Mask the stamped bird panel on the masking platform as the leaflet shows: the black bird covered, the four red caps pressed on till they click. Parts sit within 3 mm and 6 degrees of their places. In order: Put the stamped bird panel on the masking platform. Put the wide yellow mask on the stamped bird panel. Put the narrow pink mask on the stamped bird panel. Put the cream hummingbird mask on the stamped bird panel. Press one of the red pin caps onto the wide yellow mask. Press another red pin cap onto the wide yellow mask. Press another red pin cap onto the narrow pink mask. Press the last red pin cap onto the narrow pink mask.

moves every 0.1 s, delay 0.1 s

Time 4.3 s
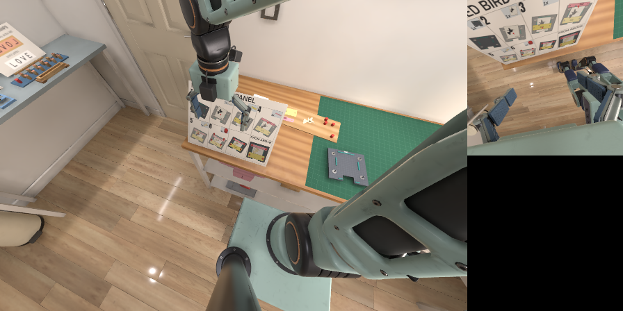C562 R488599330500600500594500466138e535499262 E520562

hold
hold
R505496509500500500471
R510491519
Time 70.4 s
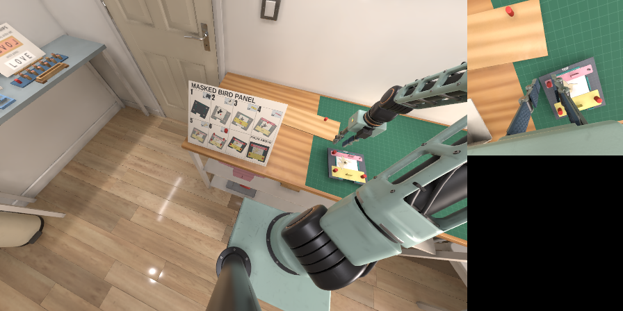C562 R624651353504599513593501464030e591525287 E520562

R508497560
R507500559
R507503557
R507507551501500498500
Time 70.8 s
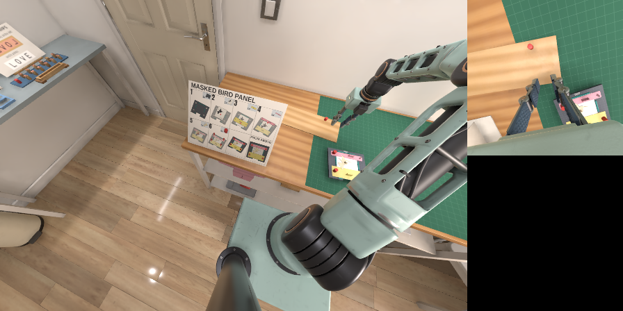C562 R627650378503599512593501464030e592540302 E520562

R506511546
R505515534501500499500
R504519522
R502519511
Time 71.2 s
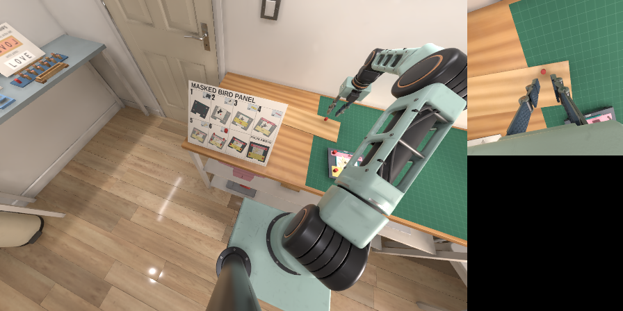C562 R629655396504599512593501464030e592556313 E520562

R501515504
R501509501
hold
hold
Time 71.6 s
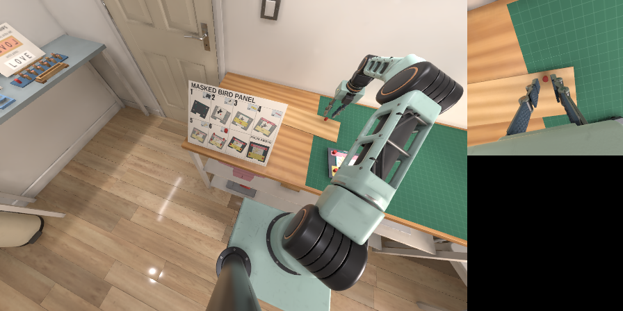C562 R629661398505599513593500464030e592559314 E520562

hold
hold
hold
R500506500
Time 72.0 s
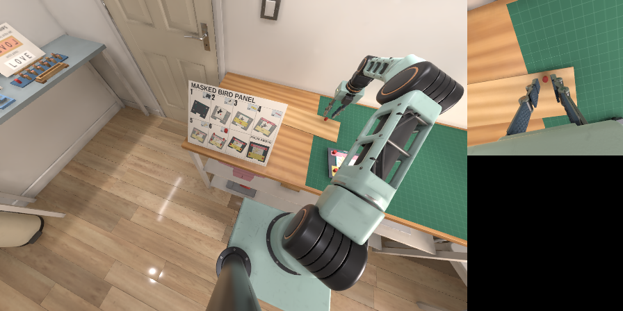C562 R629661398505599513593500464030e592559314 E520562

R499511500
R499515500
R500513500
R500511500
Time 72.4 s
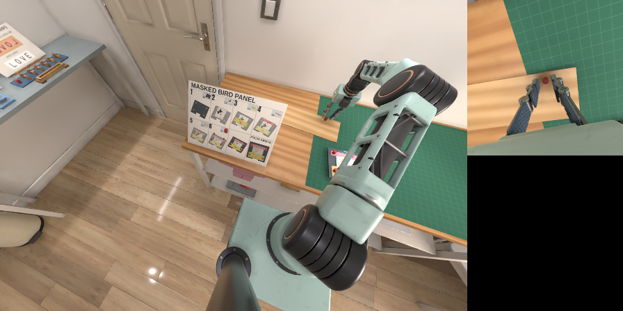C562 R629666398505599513593500464030e592562315 E520562

R500508500
hold
hold
R500500500500500500470
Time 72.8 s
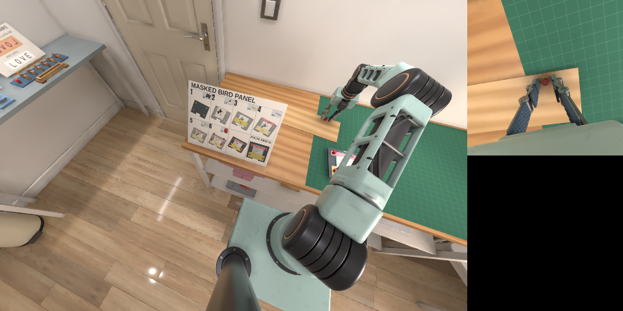C562 R629668398505599513593500464030e592563316 E520562

R500500500
hold
hold
hold
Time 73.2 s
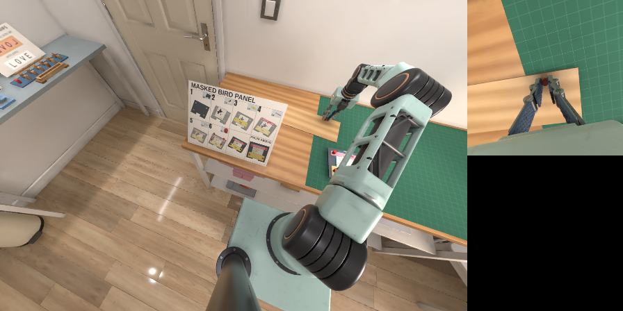C562 R629668398505599513593500464015e592563316 E520562

hold
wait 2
R500491500
R501481498
R504471488
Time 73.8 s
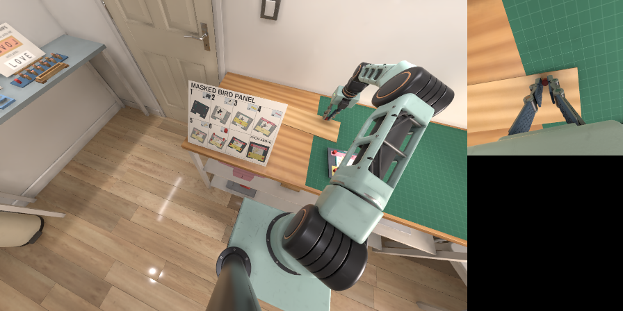C562 R629664397505599513593500464015e592560315 E520562

R508468476
R513472462
R517480451e513464464
R519488445
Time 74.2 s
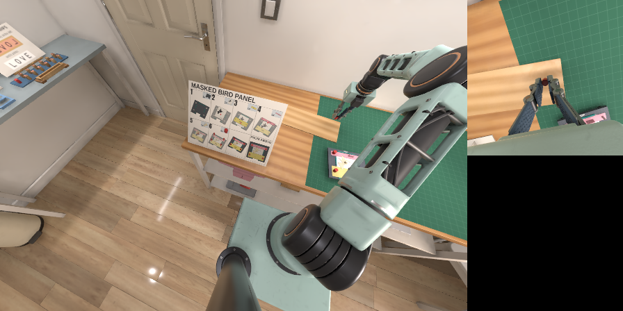C562 R635653382505599514593500464015e595544302 E520562

R520493443
R520495443
R520496444
R519498446
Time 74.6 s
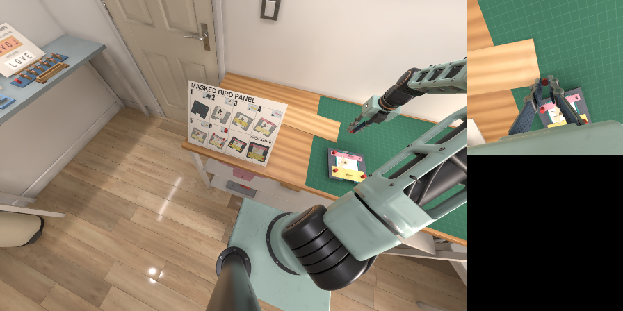C562 R643650358505599514594500465015e599533286 E520562

R517501450
R515505455
R513510464500500501500
R509516475
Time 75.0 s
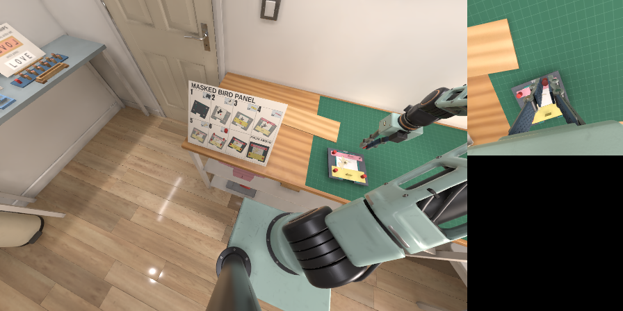C562 R650652338504599514593501464015e602529275 E520562

R505520486
R502518494
R501513498
R500506500
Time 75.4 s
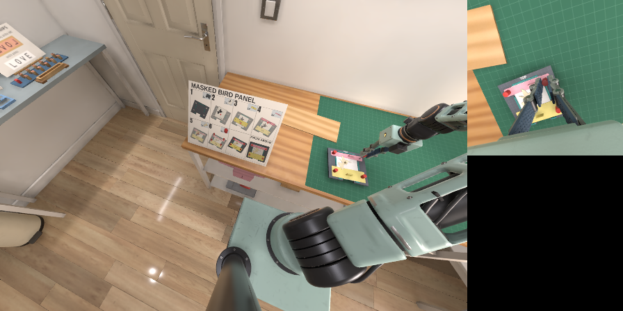C562 R651660334504599513593501464015e605533274 E520562

hold
R500500500
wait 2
R500501500
R501503500
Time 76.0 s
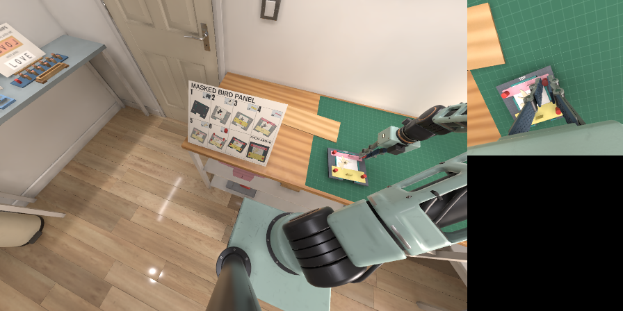C562 R651660334504599513593501464015e605533275 E520562

R501505500
R500505500
R500505500
R500505500
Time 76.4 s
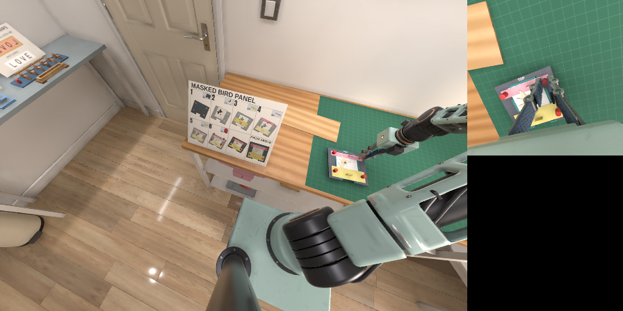C562 R652662334504599513593501464015e606534275 E520562

R500505500
R500505500
R500506500
R500506500
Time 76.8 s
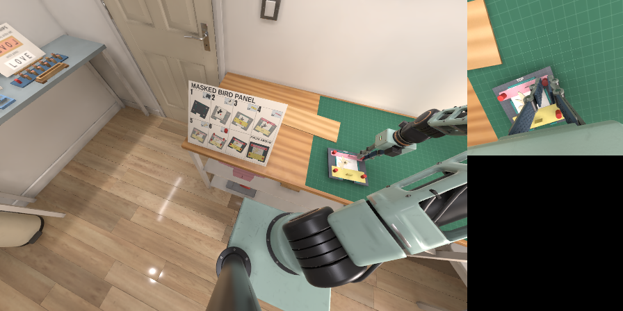C562 R652664334504599513593501464015e607535276 E520562

R500505500
R500508500
R500509500
hold
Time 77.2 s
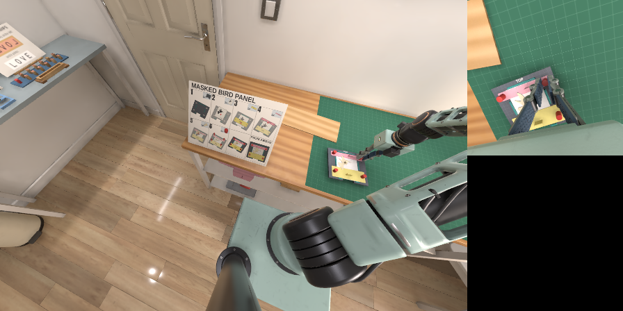C562 R652665334504599514593501464015e607536276 E520562

R500507500
R500504500
R500502500
R500500500
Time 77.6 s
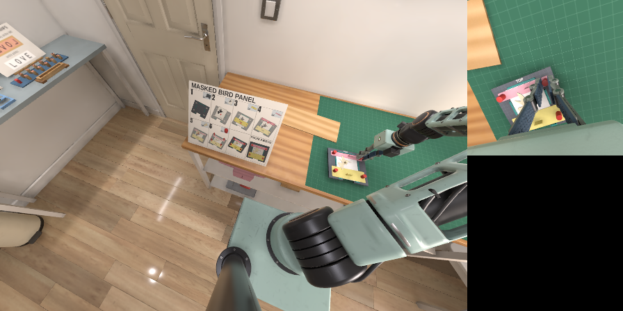C562 R652665334504599514593501464015e607536276 E520562

R500499500
hold
hold
R500499500500500500510
hold
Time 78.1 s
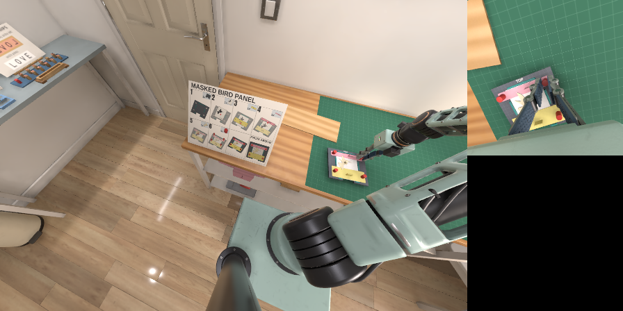C562 R652665334504599513593501464015e607535276 E520562

hold
hold
R500498500
R500490500
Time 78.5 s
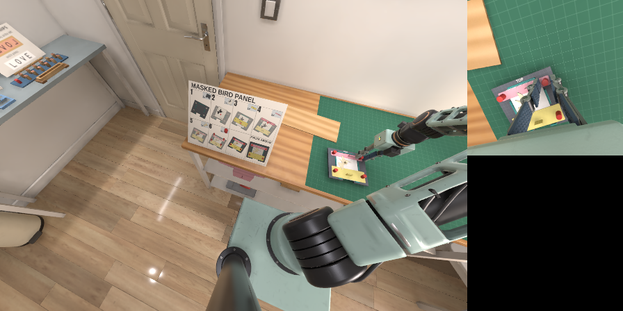C562 R652665334504599513593501464025e606535276 E520562

R498480499500500500535
R492470495e488480487
R485465490
R481467486
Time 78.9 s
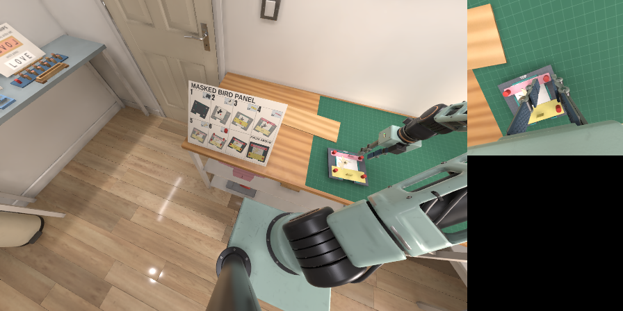C562 R649655333505599514593501464043e601527271 E520562

R477474485
R478481486
R482485489
R487490492
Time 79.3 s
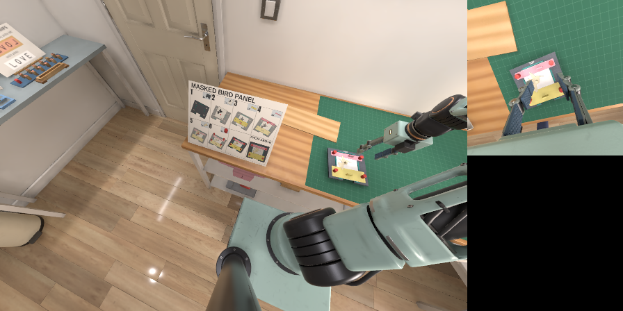C562 R640644327505599514593500464060e592517266 E520562

R491494494
hold
hold
R500500501
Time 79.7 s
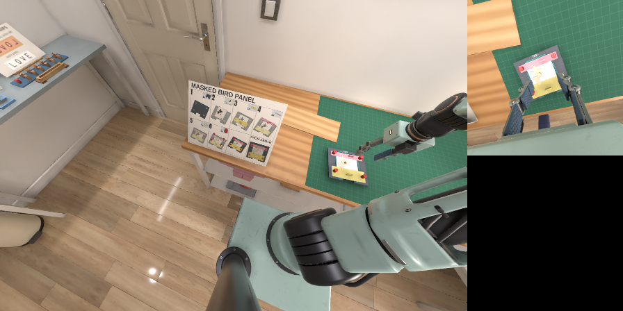C562 R637641325505599514593501464060e590515264 E520562

hold
hold
hold
hold
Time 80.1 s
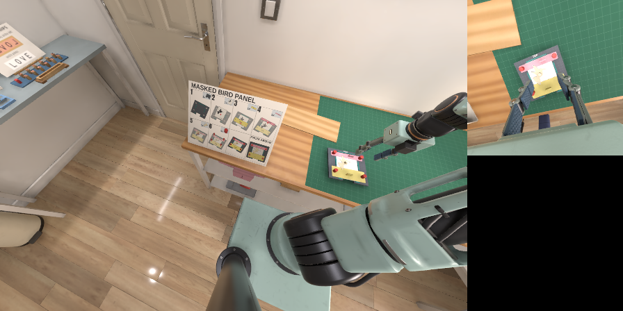C562 R637641325504599513593501464060e590515264 E520562

hold
hold
hold
hold
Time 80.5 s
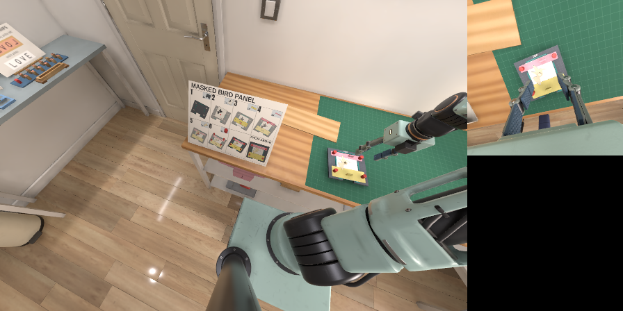C562 R637641325504599513593501464060e590515264 E520562

hold
hold
hold
hold
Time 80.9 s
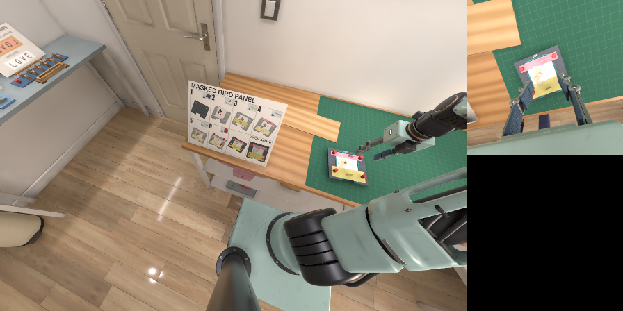C562 R637641325504599513593501464060e590515264 E520562

done
